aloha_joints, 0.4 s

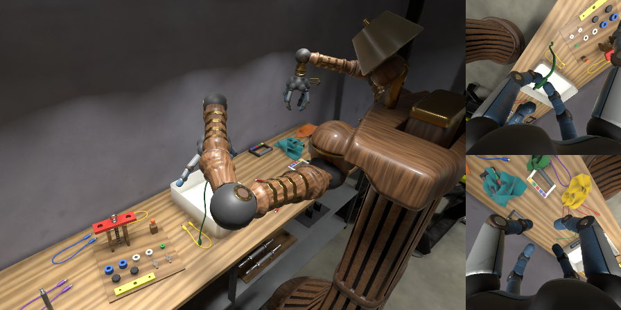R joints 63 99 -78 104 102 -99 -47, 643 -371 446, 0 0 -100, 0 100 0, 65, tips 0 -42 179, 42 0 179, 0 42 179, -42 0 179. L joints 94 101 -69 131 113 -98 -55, 423 441 467, 0 -1 -100, 10 99 -1, 162, tips 0 147 155, 15 0 179, 0 -34 132, -12 0 177. Torso joints 398. Base. Camera -286 1081 1170, 58 -61 -54, -70 -72 5
[1.644, 1.758, -1.196, 2.288, 1.965, -1.712, -0.963, 0.83, 0.000, 0.147, 0.155, 0.015, 0.000, 0.179, 0.000, -0.034, 0.132, -0.012, 0.000, 0.177, 1.105, 1.729, -1.360, 1.816, 1.777, -1.733, -0.826, 0.33, 0.000, -0.042, 0.179, 0.042, 0.000, 0.179, 0.000, 0.042, 0.179, -0.042, 0.000, 0.179, 0.398, 0.000, 0.000, 0.000]

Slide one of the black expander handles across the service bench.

[1.747, 1.668, -1.299, 2.359, 1.828, -1.688, -1.024, 0.83, 0.000, 0.148, 0.154, 0.000, 0.000, 0.170, 0.000, -0.034, 0.132, 0.003, 0.000, 0.168, 1.105, 1.729, -1.360, 1.816, 1.776, -1.733, -0.826, 0.34, 0.000, -0.043, 0.179, 0.043, 0.000, 0.179, 0.000, 0.043, 0.179, -0.043, 0.000, 0.179, 0.398, 0.000, 0.000, 0.001]
